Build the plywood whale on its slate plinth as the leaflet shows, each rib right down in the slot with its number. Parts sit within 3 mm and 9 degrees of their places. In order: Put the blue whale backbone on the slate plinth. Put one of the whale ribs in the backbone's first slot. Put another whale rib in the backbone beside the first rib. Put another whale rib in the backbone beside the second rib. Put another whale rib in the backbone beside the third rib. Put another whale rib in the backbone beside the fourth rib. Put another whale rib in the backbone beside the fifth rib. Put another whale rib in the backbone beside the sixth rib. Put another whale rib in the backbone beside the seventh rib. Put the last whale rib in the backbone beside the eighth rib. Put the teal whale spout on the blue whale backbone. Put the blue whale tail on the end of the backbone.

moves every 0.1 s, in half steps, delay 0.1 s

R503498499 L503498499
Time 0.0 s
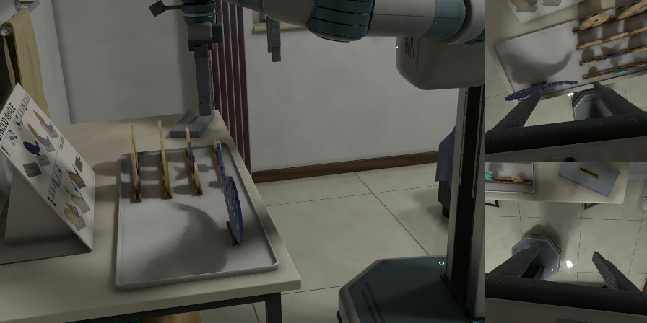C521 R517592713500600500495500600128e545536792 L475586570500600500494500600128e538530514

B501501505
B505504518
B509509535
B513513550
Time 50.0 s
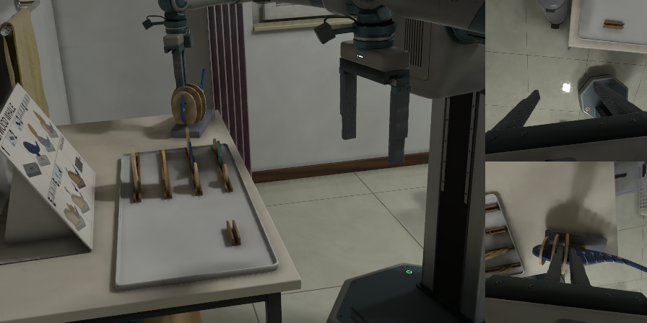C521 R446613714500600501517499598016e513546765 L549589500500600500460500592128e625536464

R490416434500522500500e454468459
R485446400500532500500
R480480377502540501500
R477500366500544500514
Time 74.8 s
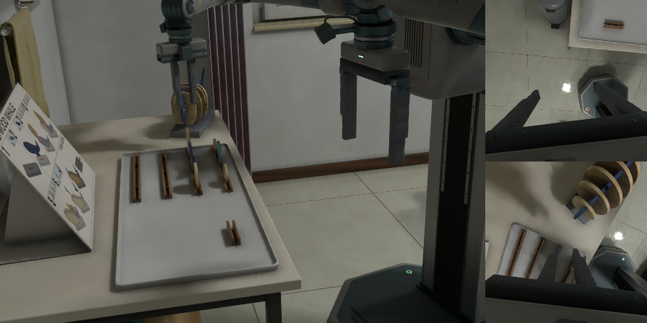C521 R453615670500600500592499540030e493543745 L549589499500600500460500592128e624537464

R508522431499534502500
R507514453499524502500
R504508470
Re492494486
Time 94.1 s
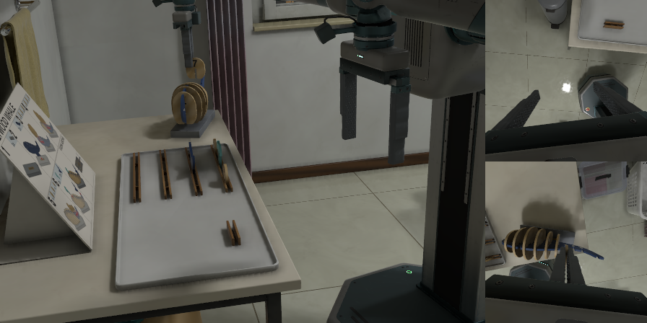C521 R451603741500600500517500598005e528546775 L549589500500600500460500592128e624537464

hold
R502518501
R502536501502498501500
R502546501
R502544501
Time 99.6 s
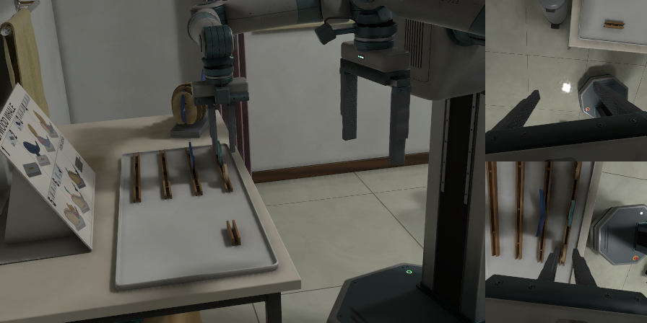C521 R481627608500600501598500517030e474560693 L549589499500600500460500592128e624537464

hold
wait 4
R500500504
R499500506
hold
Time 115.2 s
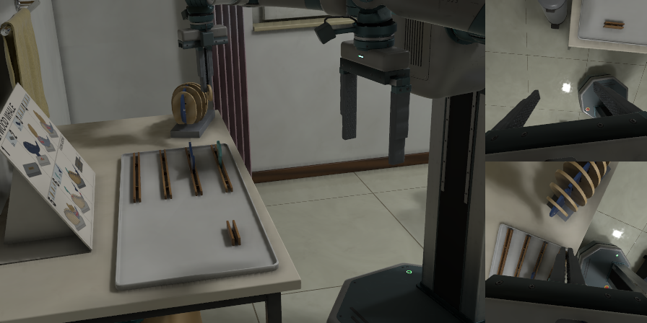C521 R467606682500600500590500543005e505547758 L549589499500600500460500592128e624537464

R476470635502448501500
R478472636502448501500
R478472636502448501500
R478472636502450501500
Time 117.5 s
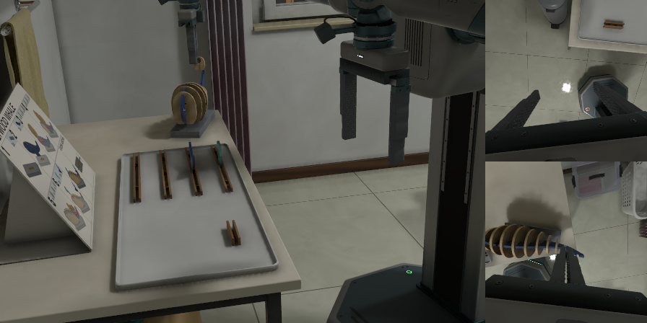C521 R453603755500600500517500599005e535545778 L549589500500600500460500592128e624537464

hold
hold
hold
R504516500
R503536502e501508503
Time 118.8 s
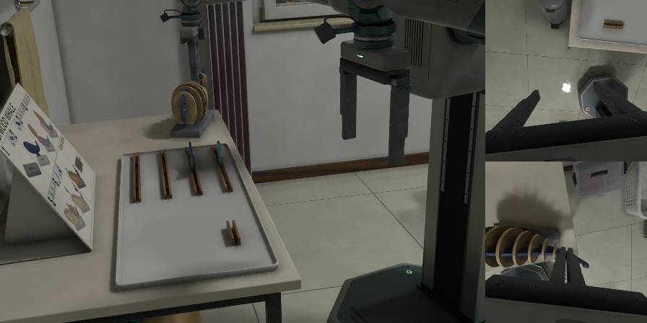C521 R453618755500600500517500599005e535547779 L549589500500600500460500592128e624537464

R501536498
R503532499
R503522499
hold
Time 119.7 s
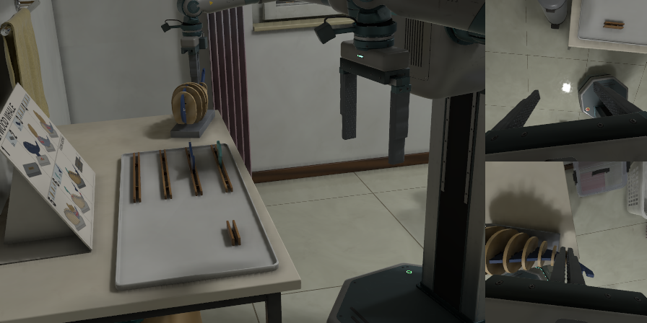C521 R453625755500600500517500599015e535547779 L549589500500600500460500592128e624537464

hold
R503492499
R503472499
R503442499
R502408497
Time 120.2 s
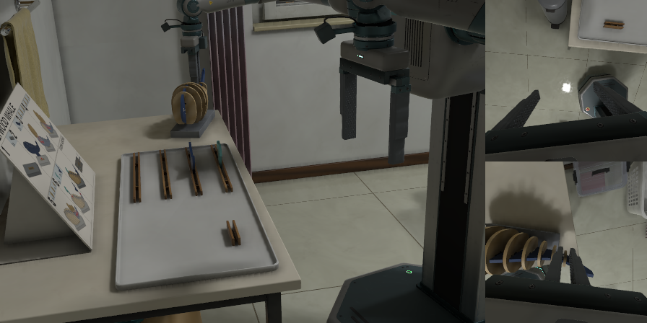C521 R453624755500600500517500599016e535547779 L549589500500600500460500592128e624537464

R503384490500502500500
R509382466500508500500
R514396436500518500500
R520434403500528500500
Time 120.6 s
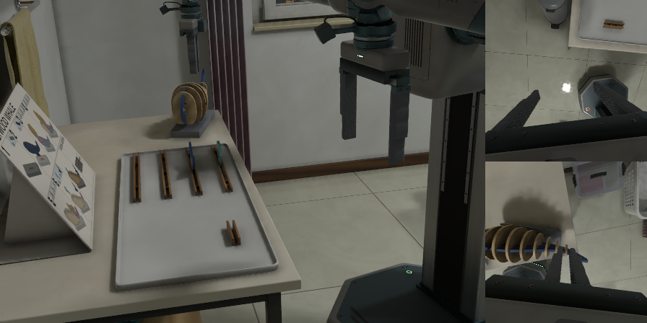C521 R454608754499600500518500598016e535546779 L549589500500600500460500592128e624537464

R526470381501534498514
R529500368501538498500
R527516363499538497500
R529524361498540499500
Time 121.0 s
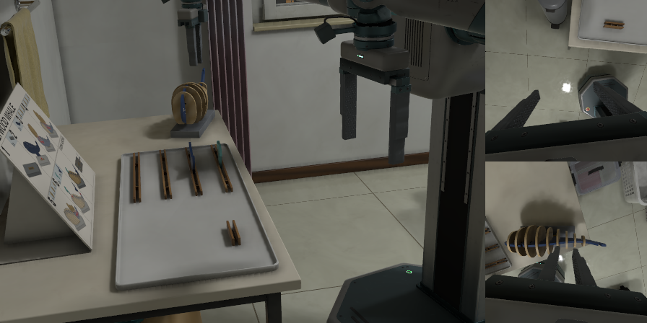C521 R457601737499600501534500594030e531546777 L549589500500600500460500592128e624537464

R530528359498540499500
R530530359498540499500e438502463 Le496500502
R530528359498540499500
R529528361498540499500
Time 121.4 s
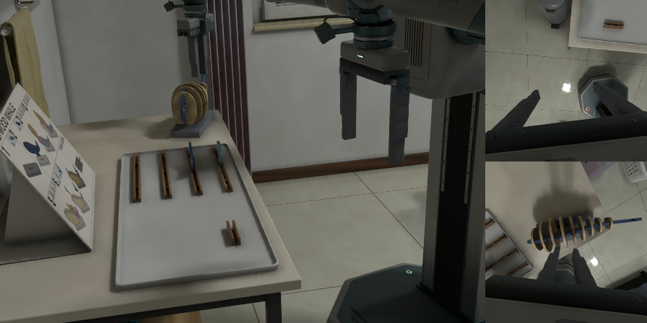C521 R461605715500600501553499585030e523547772 L549589500500600500460500592128e624537464

R529528361498540499500
R530528359498540499500
R530528359499540502500
R530528359499540502500
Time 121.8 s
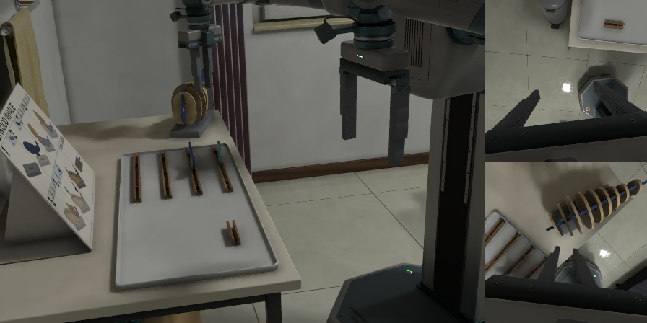C521 R465610693500600501571499571030e511548764 L549589499500600500460500592128e624537464

R529528361499540502500
R529528361498540499500
R529528361498540499500e419516401
R529528361498540499500e421516390
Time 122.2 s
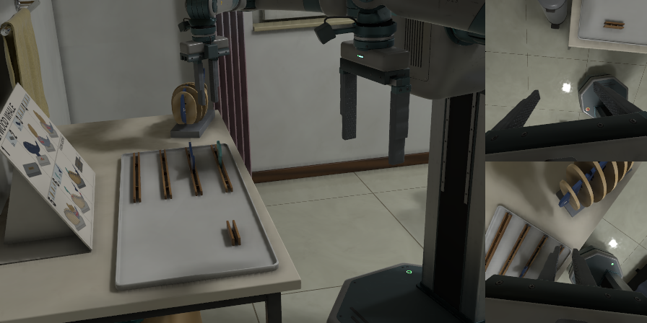C521 R469615671500600501584500554030e498550751 L549589499500600500460500592128e624537464

R529528361497538501500e426518382
R530530362497538501500e431522380
R529528364499538502500e437524375
R525524383500534500500e448520391
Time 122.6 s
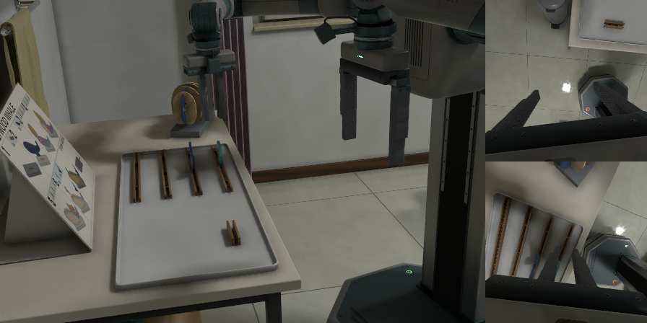C521 R473619649500600501594500535030e486553733 L549589499500600500460500592128e624537464

R519518405500528500500
R514512436497520501500
R509506461497512501500
R505502480
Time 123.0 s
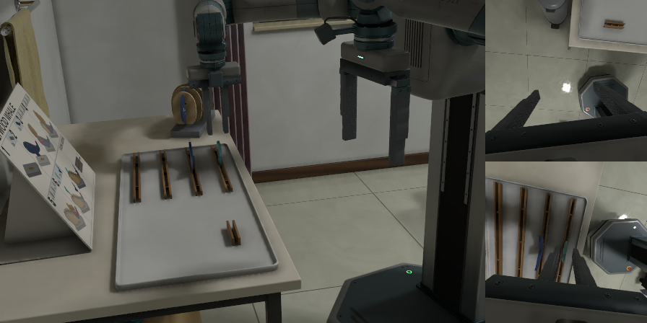C521 R476623632500600501598500519030e479555717 L549589499500600500460500592128e624537464

R502500492
hold
hold
hold
hold
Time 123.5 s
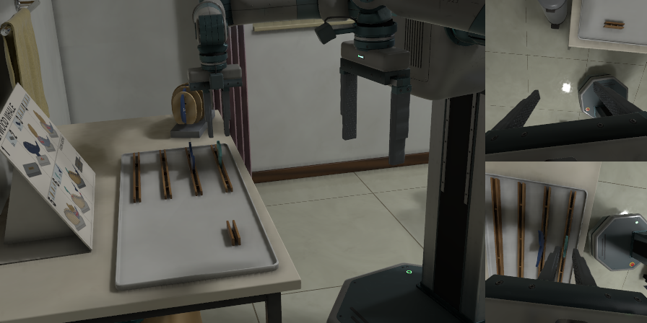C521 R477624630500600500599500516030e478556715 L549589499500600500460500592128e624537464

hold
R501500503
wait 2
R500520504
R498542503
R499554502
R501550503
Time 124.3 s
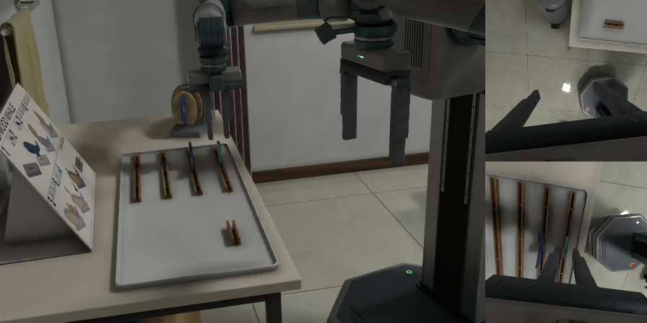C521 R477626630500600500599500516030e478557715 L549589499500600500460500592128e624537464

R502536501
R502522501
R502510501
hold
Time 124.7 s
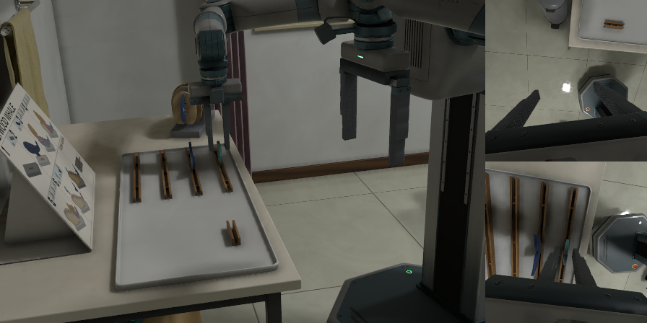C521 R476633630500600500599500516030e479561715 L549589499500600500460500592128e624537464

hold
R502500501500500500470
hold
hold
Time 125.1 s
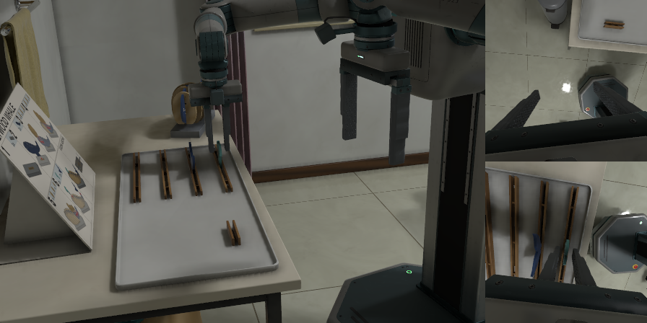C521 R476634630500600500599500516016e479562715 L549589499500600500460500592128e624537464

hold
R501496503
R501474503
R500448504
R495416520500492500500
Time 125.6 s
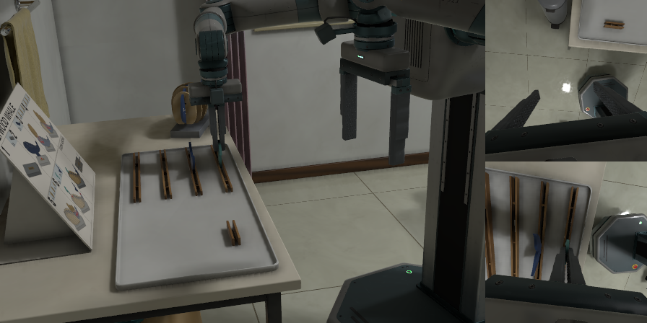C521 R476631630500600500599500516005e479560715 L549589499500600500460500592128e624537464

R488398540500482500500
R481402568500470500500e519446558
R472418590500460500500e531450581
R469436604500454500500
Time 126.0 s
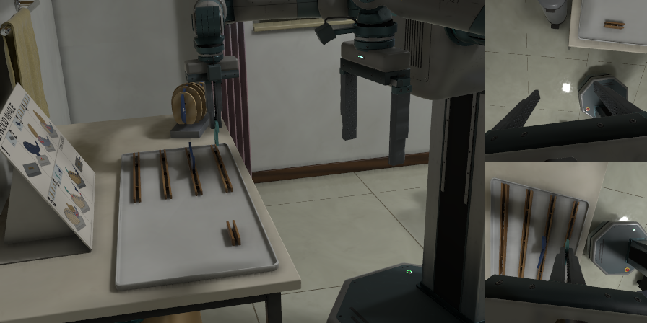C521 R474618637500600500596500526005e480554720 L549589499500600500460500592128e624537464

R467448611501452498500
R466452612503452499500
R463454613502450501500
R463456613502450501500
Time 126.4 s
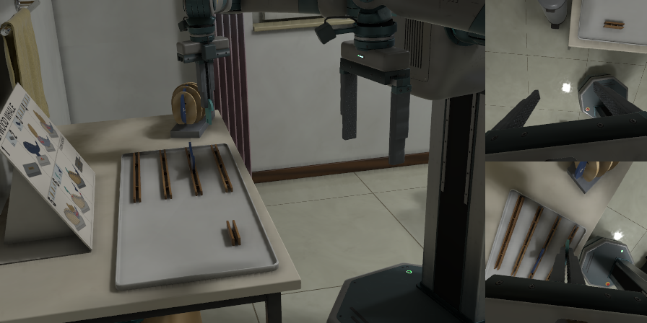C521 R469609654500600500586500550005e487549735 L549589499500600500460500592128e624537464

R463456613500450500500
R465456614500450500500
R465456614500450500500e553484564
R465456614502450501500e550486557
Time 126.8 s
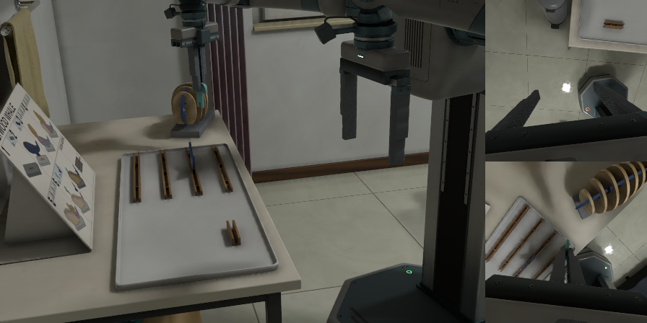C521 R463602671500600499569500572005e495547747 L549589499500600500460500592128e624537464

R466456612502450501500e548486552
R464456611502450501500e544490544
R464456611502450501500e543490542
R464458611502450501500
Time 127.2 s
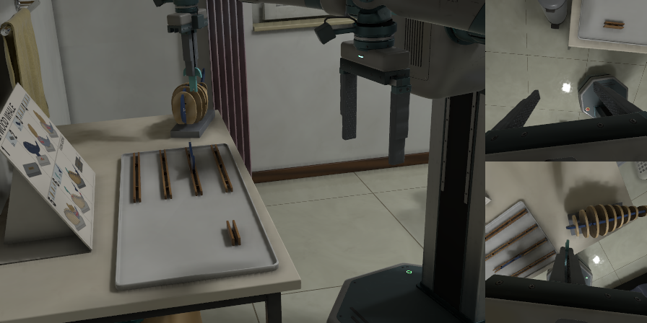C521 R457596689500600500547500588005e504545757 L549589499500600500460500592128e624537464

R467466611502450501500
R473486593502458501500
R479506571502468501500
R488516544502480501500
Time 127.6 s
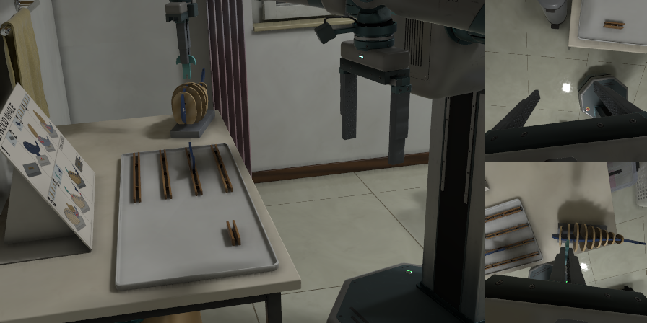C521 R451592705500600500524500597005e510544763 L549589500500600500460500592128e624537464

R494514526500488500500
hold
hold
hold
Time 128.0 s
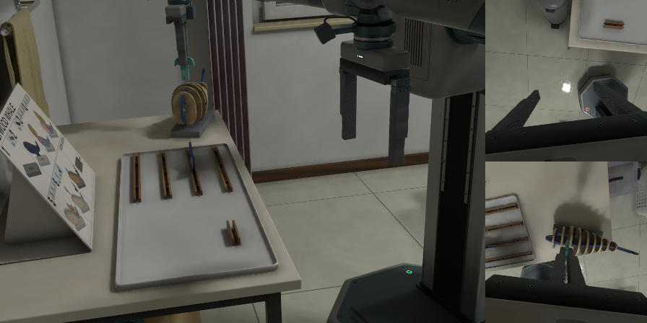C521 R450594710500600500517500599005e512545765 L549589499500600500460500592128e624537464

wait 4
R502498497
hold
hold
hold
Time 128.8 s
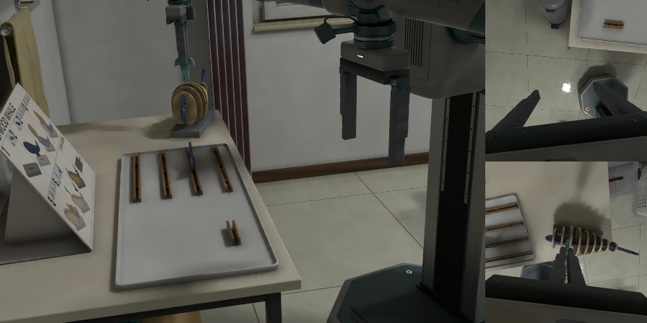C521 R450594709500600500517500599005e512545765 L549589500500600500460500592128e624537464

hold
R502510501
R502524501
R502532501
R503532499500500500500
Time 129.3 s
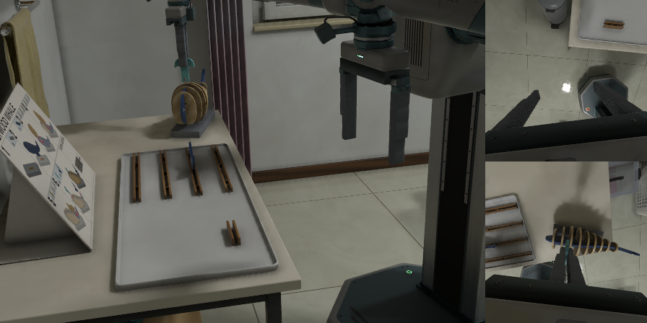C521 R450595709500600500517500599005e512545765 L549589499500600500460500592128e624537464

R503532499
R503532499
R502532501
R502530501
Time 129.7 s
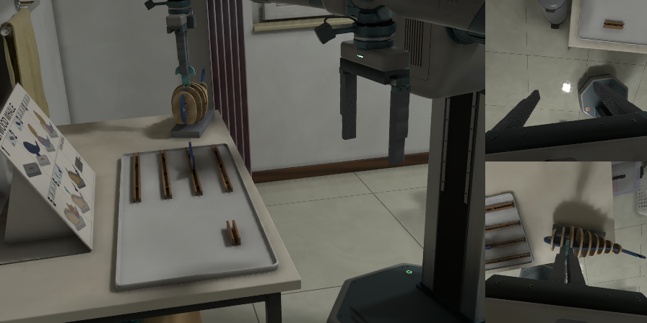C521 R450601709500600500517500599005e513546765 L549589499500600500460500592128e624537464

R502522501
hold
hold
hold
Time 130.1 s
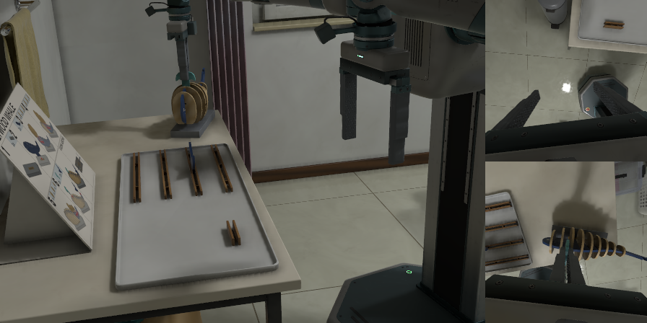C521 R450605709500600500517500599005e513547765 L549589500500600500460500592128e624537464

R502502501500500500511
hold
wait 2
R502500501
hold
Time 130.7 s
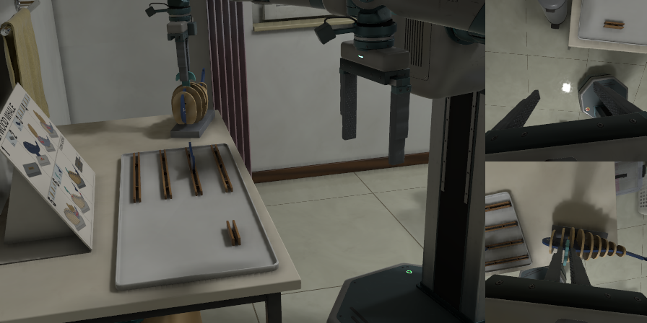C521 R450606709500600500517500599016e513547765 L549589499500600500460500592128e624537464

R503490499
R503466499
R503438495500502500500
R506426471500514500500
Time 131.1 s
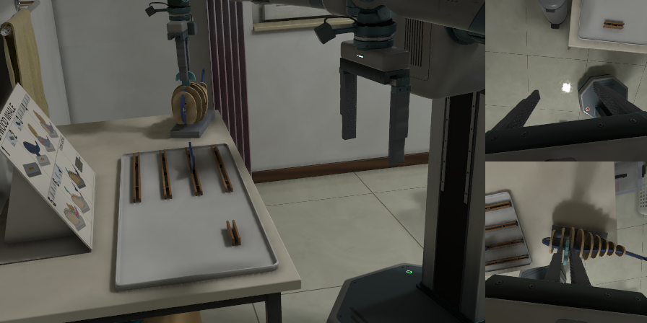C521 R450604710500600500517500599016e513547765 L549589500500600500460500592128e624537464

R510434441500526500500
R512468409500538500500e453488458
R513504392502546501500e447496452
R515532384500550500500e444498446
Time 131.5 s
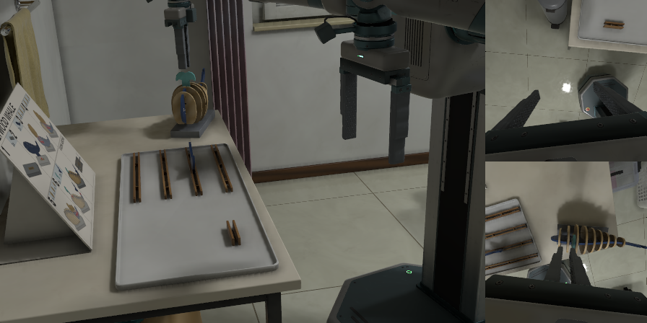C521 R451595702500600500528500596016e509545762 L549589500500600500460500592128e624537464

R516544379500552500513e439506438
R516550379500554500500
R516552379500554500500
R516552379499554502500
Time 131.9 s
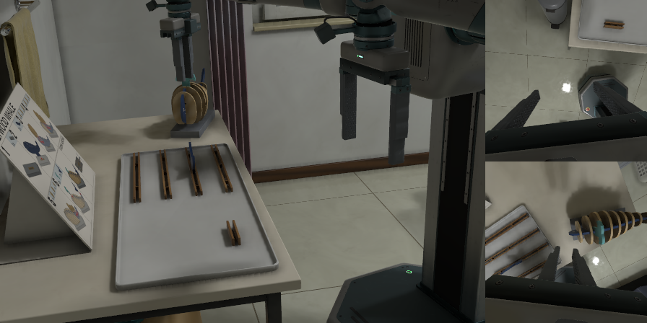C521 R453600684500600501553499585029e500545753 L549589499500600500460500592128e624537464

R516552379497554501500
R517554380497554501500
R516554379497554501500
R516554379500554500500
